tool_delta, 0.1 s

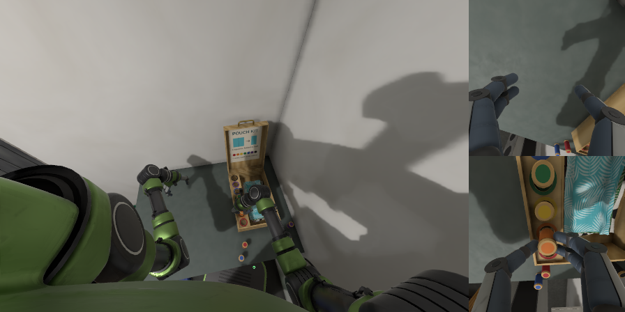R 43 893 260, 0 100 0, 98 0 20, 21, tips 0 -20 144, 12 18 146, -12 17 146. L -315 849 379, 0 100 0, 82 0 57, 89, tips 0 53 146, 12 -53 147, -12 -52 147. Base. Camera 1016, 0 82 58, 100 0 0

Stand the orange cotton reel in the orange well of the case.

R500500507500500500485t500509497i500494498m500492498 L500500500500500500501t500500500i500500500m500500500 B500500500
